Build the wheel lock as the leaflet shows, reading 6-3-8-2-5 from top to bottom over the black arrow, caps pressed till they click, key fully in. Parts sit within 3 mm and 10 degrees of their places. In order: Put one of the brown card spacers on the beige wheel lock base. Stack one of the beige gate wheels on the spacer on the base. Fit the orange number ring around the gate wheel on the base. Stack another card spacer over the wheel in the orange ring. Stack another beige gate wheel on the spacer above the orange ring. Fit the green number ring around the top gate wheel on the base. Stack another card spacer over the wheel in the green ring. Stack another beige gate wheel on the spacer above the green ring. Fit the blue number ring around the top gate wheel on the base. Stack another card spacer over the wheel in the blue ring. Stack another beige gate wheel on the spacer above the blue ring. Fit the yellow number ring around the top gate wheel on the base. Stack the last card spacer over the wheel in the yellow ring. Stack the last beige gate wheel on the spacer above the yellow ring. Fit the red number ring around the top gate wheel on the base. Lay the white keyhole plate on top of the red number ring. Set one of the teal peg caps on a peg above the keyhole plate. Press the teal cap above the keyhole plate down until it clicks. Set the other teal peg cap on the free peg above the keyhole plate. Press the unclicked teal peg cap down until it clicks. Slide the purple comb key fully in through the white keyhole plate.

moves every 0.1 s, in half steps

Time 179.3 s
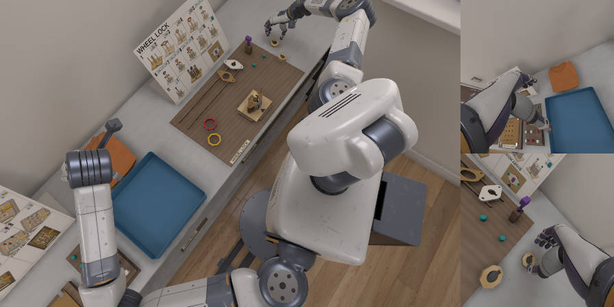C571 R545741486500600500411500545053t515513624i521581626m504581626r487582622l472583609e589649413 L404659295500600500593500463096t515512623i521394624m504394625r487393622l472396602e434646210

R477498498500496500500 B500500492
B500500495
R492500499
hold
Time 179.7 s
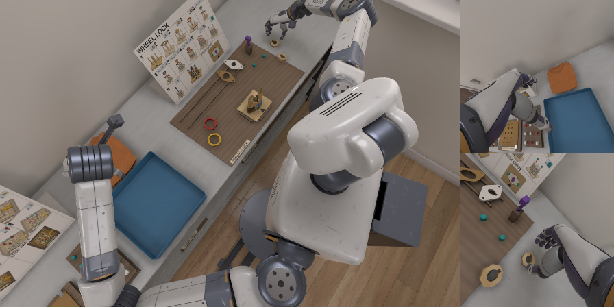C571 R545741486500600500411500545053t515513624i521581626m504581626r487582622l472583609e590649413 L405659297500600500593500462096t515512623i521394624m504394625r487393622l472396602e433646212

hold
hold
hold
hold
B498492500
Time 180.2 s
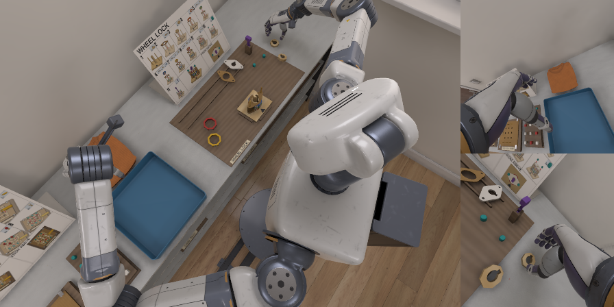C571 R545741486500600500410500545053t515513624i521581626m504581626r487582622l472583609e590649413 L405659297500600500593500462096t515512623i521394624m504394625r487393622l472396602e433646212

B494480500
B491469500
B492470500
B495481500
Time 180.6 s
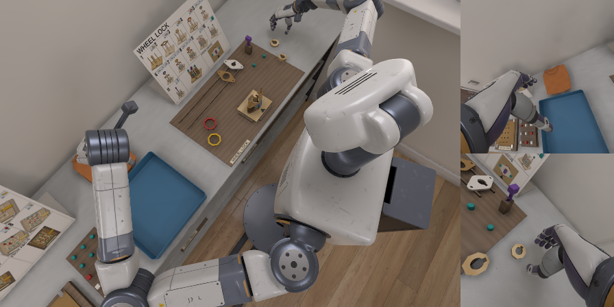C571 R553742495500600500410500545053t515513624i521581626m504581626r487582622l472583609e596649421 L413659307500600500593500462096t515512623i521394624m504394625r487393622l472396602e440646220

hold
hold
hold
hold
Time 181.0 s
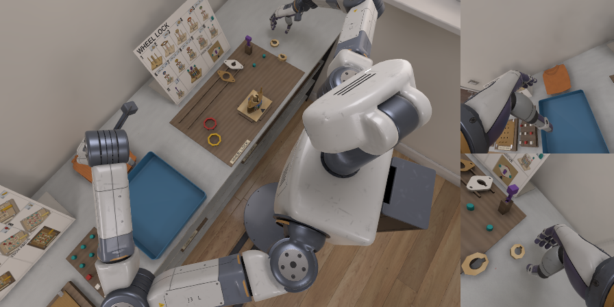C571 R551740494500600500410500544053t515513624i521581626m504581626r487582622l472583609e597649422 L411660305500600500593500462096t515512623i521394624m504394625r487393622l472396602e441646222

hold
hold
hold
hold
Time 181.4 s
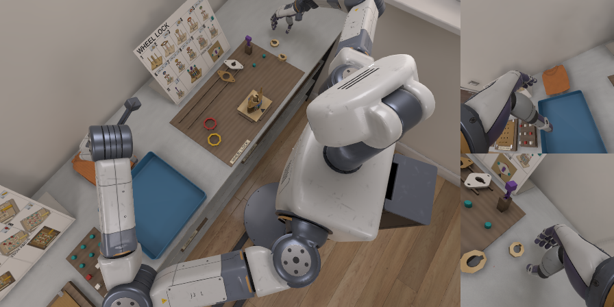C571 R552741495500600500410500545053t515513624i521581626m504581626r487582622l472583609e597649422 L412659307500600500593500462096t515512623i521394624m504394625r487393622l472396602e441646222

hold
hold
hold
R505504485496510500500
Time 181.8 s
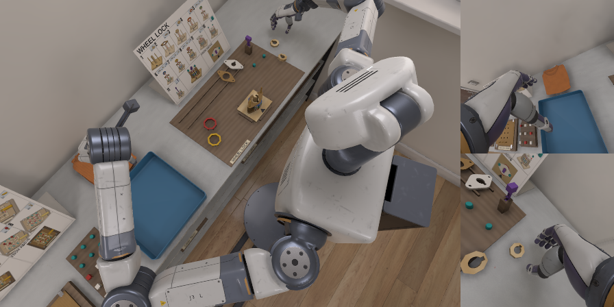C571 R552741495500600500411500545053t515513624i521581626m504581626r487582622l472583609e597649422 L412659307500600500593500462096t515512623i521394624m504394625r487393622l472396602e441646222

R507502464491522500500
R511500435486538502500e579492465
R514498419485550504500e577472460 Le498500499
R516508411484556506500e561456466 Le498500499
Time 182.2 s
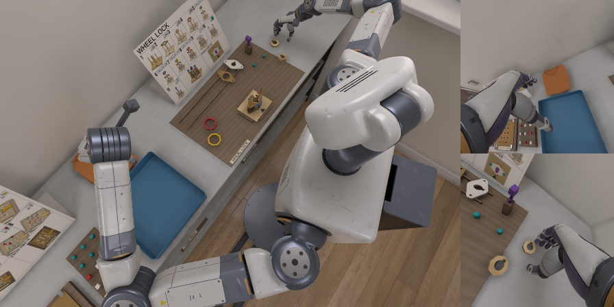C571 R554741482498600492425504566053t515513624i521581626m504581626r487582622l472583609e609647417 L412659306500600500593500462096t515512623i521394624m504394625r487393622l472396602e441646222

R512518414483554508500e532448477
R510532423485546509500
R507536440488536508500
R506528463491524505500
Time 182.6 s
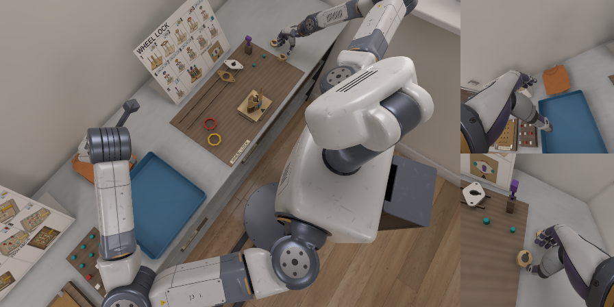C571 R556747469489598485446506584053t515513624i521581626m504581626r487582622l472583609e612638415 L412659306500600500593500462096t515512623i521394624m504394625r487393622l472396602e441647222

R504516482
hold
R500500500
hold
hold
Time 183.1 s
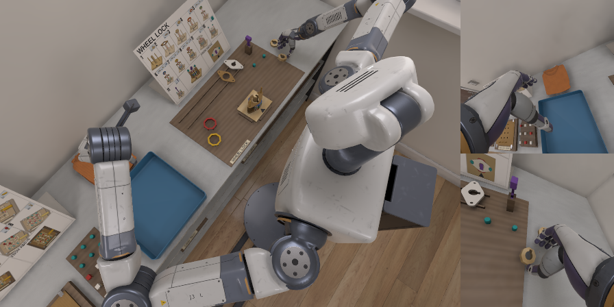C571 R556748467488598484448507585053t515513624i521581626m504581626r487582622l472583609e611637415 L412659306500600500593500462096t515512623i521394624m504394625r487393622l472396602e441647222

R499504497
R497510497
R496518494
R495522496
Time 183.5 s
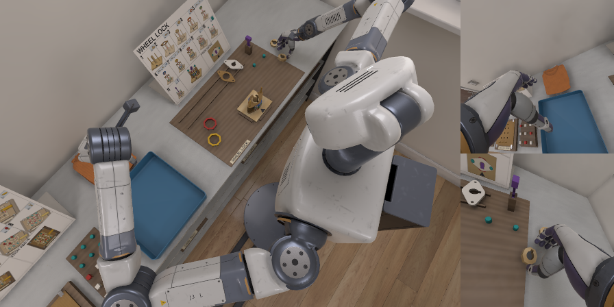C571 R555749467488598484448507585053t515513624i521581626m504581626r487582622l472583609e610637416 L412659306500600500593500462096t515512623i521394624m504394625r487393622l472396602e441647222

R498526495
R495524496
R497520497
R498514499
